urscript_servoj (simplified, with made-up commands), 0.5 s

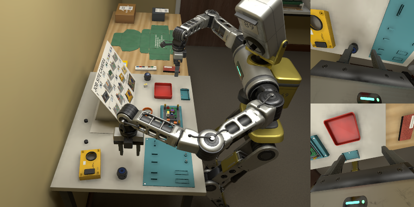R joints 97 69 -93 123 -86 92 -126, 362 -270 124, 1 0 -100, 1 -100 0, 110. L joints 81 39 -72 63 79 -98 -67, 563 304 102, 0 -1 -100, -100 -2 0, 54. Torso joints 378. Base. Camera 476 947 942, 0 -75 -67, -100 -3 4
right: servoj([1.6964, 1.1956, -1.6210, 2.1420, -1.5021, 1.6003, -2.2038])
right: rq_move(0)
left: servoj([1.4196, 0.6820, -1.2628, 1.0993, 1.3753, -1.7059, -1.1692])
left: rq_move(130)
set_torso([0.378])
set_base([0.000, 0.000, 0.0000])

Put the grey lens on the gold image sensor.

left: servoj([1.3796, 0.5942, -1.2716, 0.7786, 1.3237, -1.5898, -1.3993])
set_base([0.000, 0.000, -0.0003])
